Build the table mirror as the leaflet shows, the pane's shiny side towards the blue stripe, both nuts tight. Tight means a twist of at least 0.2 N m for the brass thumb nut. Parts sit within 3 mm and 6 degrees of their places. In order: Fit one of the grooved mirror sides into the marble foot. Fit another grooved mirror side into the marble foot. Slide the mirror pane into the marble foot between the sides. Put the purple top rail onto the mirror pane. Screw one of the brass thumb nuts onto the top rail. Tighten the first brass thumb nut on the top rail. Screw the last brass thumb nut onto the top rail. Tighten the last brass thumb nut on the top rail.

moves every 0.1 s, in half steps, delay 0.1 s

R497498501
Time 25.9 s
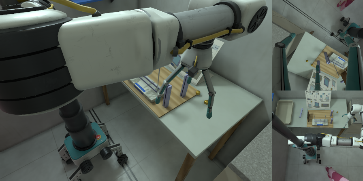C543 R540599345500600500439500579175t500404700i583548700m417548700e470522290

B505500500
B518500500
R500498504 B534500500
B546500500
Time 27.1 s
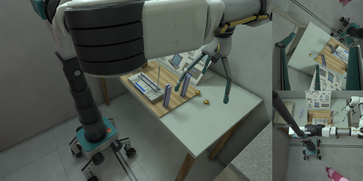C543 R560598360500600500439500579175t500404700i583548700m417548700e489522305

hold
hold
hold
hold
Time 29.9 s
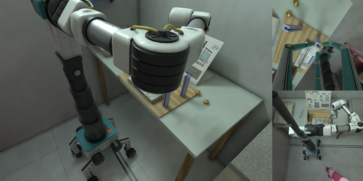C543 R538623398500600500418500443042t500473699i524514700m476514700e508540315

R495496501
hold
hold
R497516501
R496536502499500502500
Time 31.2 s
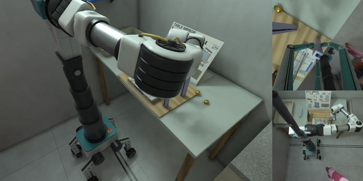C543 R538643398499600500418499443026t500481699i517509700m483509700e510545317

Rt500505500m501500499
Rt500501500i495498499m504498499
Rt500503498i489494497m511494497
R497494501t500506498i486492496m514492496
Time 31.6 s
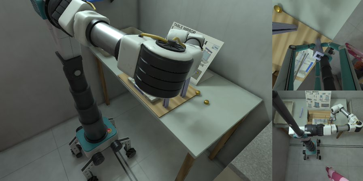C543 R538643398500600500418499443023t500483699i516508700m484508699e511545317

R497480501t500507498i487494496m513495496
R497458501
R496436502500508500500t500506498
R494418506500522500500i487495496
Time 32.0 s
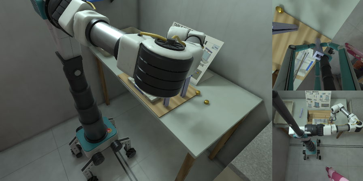C543 R538636398500600500416500445022t500484699i516508700m484508699e510544317

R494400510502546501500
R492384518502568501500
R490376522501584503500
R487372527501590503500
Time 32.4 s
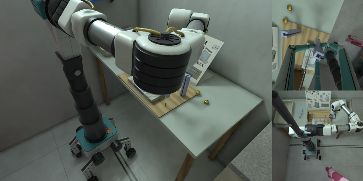C543 R537616401499600501402499483022t500484699i516508700m484508699e509541316

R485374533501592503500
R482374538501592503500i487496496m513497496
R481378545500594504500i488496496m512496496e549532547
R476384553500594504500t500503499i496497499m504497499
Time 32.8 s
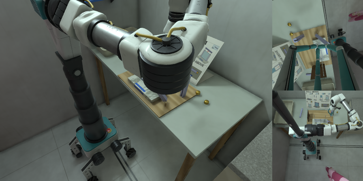C543 R535598406499600503405498530003t500490697i505504696m494504696e515545321

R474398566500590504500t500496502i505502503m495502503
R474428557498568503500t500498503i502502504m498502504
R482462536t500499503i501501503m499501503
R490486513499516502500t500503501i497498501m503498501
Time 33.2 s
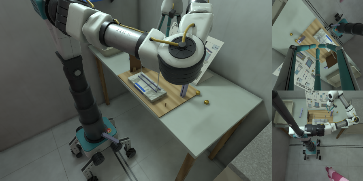C543 R532584416498600503426497567008t500488700i508504700m492505700e525551335

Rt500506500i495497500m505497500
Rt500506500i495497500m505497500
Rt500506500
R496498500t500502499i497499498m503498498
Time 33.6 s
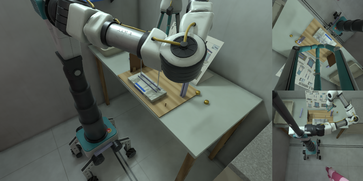C543 R531584416497600503427496569000t500494701i505503701m495503701e525551335

R486508488502500501500t500495499i503502499m497502499
R478520471505502503500t500481500i516509500m484509500
R463540444509504505500t500472500i525515500m475515500
R450556423511504509500t500477499i522513499m478513499
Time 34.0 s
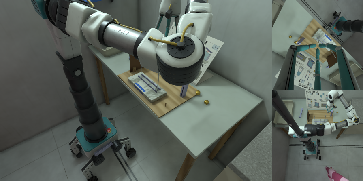C543 R529588412496600505428493569035t500475700i520511701m480512700e519547326

R439570410513504510500t500488499
R434576407514506512500e317354381
R434582411515506513500e324376413
R435590416517506514500
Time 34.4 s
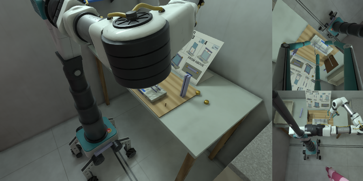C543 R517603394489598514431482570061t500463699i532519699m468519699e491525306

R436598424517506514500
R435604433518506513500
R438610443517506514500
R439616453515506513500e457500487
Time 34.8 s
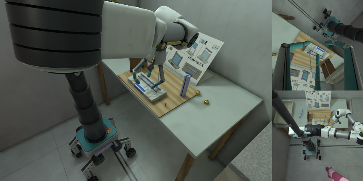C543 R507619384482595524435470570062t500463699i532519699m468519699e472516300

R442622464514506515500e487518490
R443626474517506514500e507532495
R443628483516506516500e527544497
R441630487516506516500e538552499
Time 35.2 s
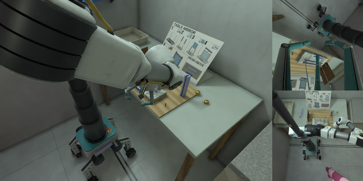C543 R496640380474590534441457569062t500463699i532519699m468519699e472520299

R439628490518504517500e542562499
R438628492520504518500e546576504
R433626492523504520500e553576508
R431622492525504521500e570580522
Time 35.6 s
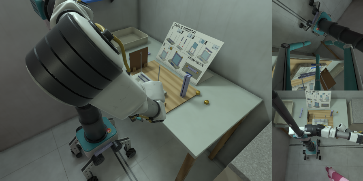C543 R485662379465582545449443564062t500463699i532519699m468519699e480532299

R432612491525502521500e580574530
R436600491522502517500e591568543
R441590489522500517500e601568558
R437588489522500517500
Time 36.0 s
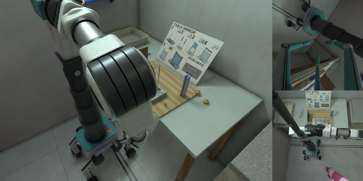C543 R473679378455569557458427554062t500463699i532519699m468519699e496545306

R436590491524502518500
R431598492527502520500
R422606495533502523500
R417612496536502525500e514706607
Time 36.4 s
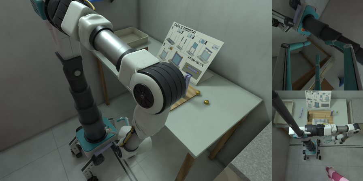C543 R461695377447551567469414541062t500463699i532519699m468519699e513567323

R416612498536502525500e456716588
R418602499533502523500e410698564
R427586499527500520500e384670544
R443560499520500514500e394624527
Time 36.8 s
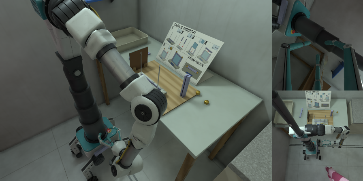C543 R447712377441527576484404521062t500463699i532519699m468519699e502602337

R466534499511500509500e424572512
R484514500
hold
hold
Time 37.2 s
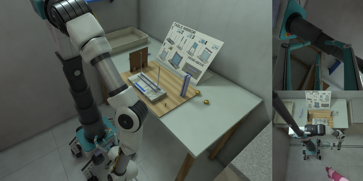C543 R443716377440521577488402516062t500463699i532519699m468519699e493610338

hold
R500498500
hold
R500500500
R499506502e486512492
R497516501e481520485
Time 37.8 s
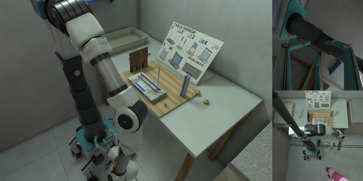C543 R443716377440521577487402517062t500463699i532519699m468519699e492611338

R497526501e479530481
R500536500e479542484
R500546500e476552489
R499558502e471564495
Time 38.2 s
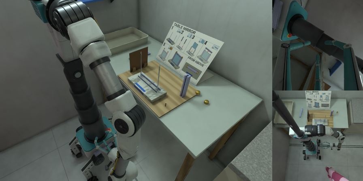C543 R443723377440521577487402517062t500463699i532519699m468519699e489616335

R497558501e474564497
R497556501e479562497
R500550500e486558496
R497548501e488556497
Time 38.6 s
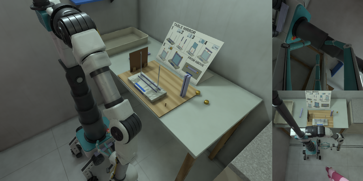C543 R443733377440521577487402517062t500463699i532519699m468519699e486627334

R499546502e492554498
R497548501e491554499
R497546501e492554498
R497546501e492552498
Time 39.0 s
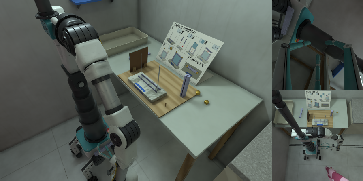C543 R442741377440521577487402517062t500463699i532519699m468519699e485635333

R497544501e495552497
R500548500e493556500
R498548499e493556500
R497548501e495556501
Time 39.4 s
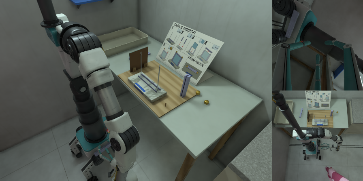C543 R442749376440521577487402517062t500463699i532519699m468519699e484644333

R497548501e494556503
R499546502e494556503
R500546500499500502500e494554503
R499546502e496554502
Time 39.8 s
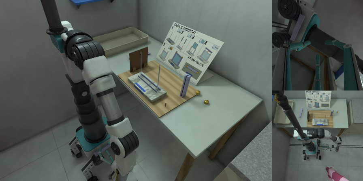C543 R442758376440521577487402517062t500463699i532519699m468519699e483653332

R497548501e496556502
R497552501e495558504
R498552499e494560506
R499552502e494560506
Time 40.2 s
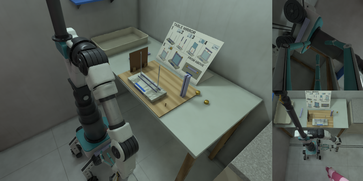C543 R442767376440521577488402517062t500463699i532519699m468519699e483662333

R499552502e494558506
R499552502e494558506
R499550502e496558507
R501546503e498552503
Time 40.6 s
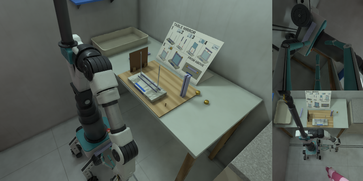C543 R442776376440521577488402517062t500463699i532519699m468519699e483671333

R501538503501500498500e504544498
R501528503e502534497
R503516502e497522498
R502506501
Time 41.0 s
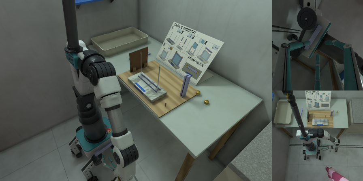C543 R442783377440521577488402516062t500463699i532519699m468519699e484677332

hold
R497500501
hold
hold
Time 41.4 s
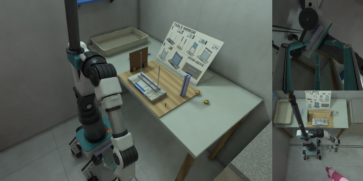C543 R443783377440521577488402516062t500463699i532519699m468519699e483678332

hold
R489504515493500496500t500504500i497498500m503498500
R479510529488500493500i495497499m505497499
R468514544480500491500t500501500i499499500m501499500
